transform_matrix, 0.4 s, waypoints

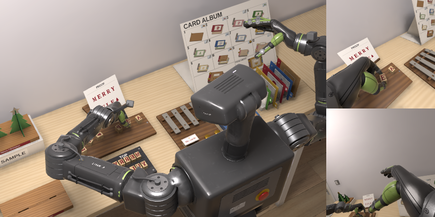R 360 -312 1271, 38 84 -39, 89 -22 40, 96, tips 15 -12 123, 21 106 124, 4 106 125, -13 107 122, -28 104 102. L 558 57 871, -13 -43 -90, -96 28 0, 10, tips 15 -29 124, 15 -64 125, 7 -44 64, -9 -41 57, -21 -41 52. Base. Camera -596 601 2373, 57 -35 -75, -50 -86 2
right matrix: -0.248 0.891 0.381 0.360 0.504 -0.217 0.836 -0.312 0.827 0.400 -0.395 1.271; gripper: 0.096; thumb: 0.015 -0.012 0.123; index: 0.021 0.106 0.124; middle: 0.004 0.106 0.125; ring: -0.013 0.107 0.122; little: -0.028 0.104 0.102
left matrix: -0.251 -0.960 -0.128 0.558 -0.859 0.281 -0.427 0.057 0.446 0.003 -0.895 0.871; gripper: 0.010; thumb: 0.015 -0.029 0.124; index: 0.015 -0.064 0.125; middle: 0.007 -0.044 0.064; ring: -0.009 -0.041 0.057; little: -0.021 -0.041 0.052
base: 0.000 0.000 0.000

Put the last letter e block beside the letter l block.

right matrix: -0.249 0.890 0.382 0.360 0.505 -0.217 0.836 -0.312 0.827 0.401 -0.395 1.270
left matrix: -0.572 -0.768 -0.288 0.508 -0.684 0.641 -0.349 0.083 0.452 -0.003 -0.892 0.873; gripper: 0.000; thumb: 0.016 -0.041 0.121; index: 0.017 -0.053 0.122; middle: 0.007 -0.045 0.063; ring: -0.010 -0.043 0.055; little: -0.021 -0.041 0.051
